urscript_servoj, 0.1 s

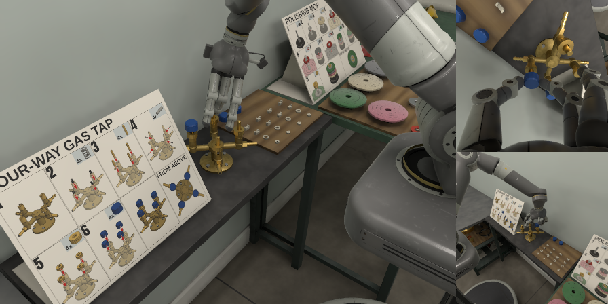R joints -25 42 -52 105 -99 -67 5, 628 -64 157, 19 24 -95, -72 69 3, 29, tips 0 -28 176, 30 95 176, 0 24 178, -30 95 176. Torso joints 758. Base. Camera 8 666 727, 49 -62 -61, -79 -62 0
servoj([-0.4392, 0.7411, -0.9040, 1.8412, -1.7310, -1.1736, 0.0819])
rq_move(207)
set_thumb([0.000, -0.028, 0.176])
set_index([0.030, 0.095, 0.176])
set_middle([0.000, 0.024, 0.178])
set_ring([-0.030, 0.095, 0.176])
set_torso([0.758])
set_base([0.000, 0.000, 0.0000])

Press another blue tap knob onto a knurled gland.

servoj([-0.4386, 0.7432, -0.9022, 1.8408, -1.7291, -1.1717, 0.0805])
rq_move(231)
set_thumb([0.000, -0.020, 0.174])
set_index([0.030, 0.095, 0.175])
set_middle([0.000, 0.013, 0.174])
set_base([0.000, 0.000, 0.0001])
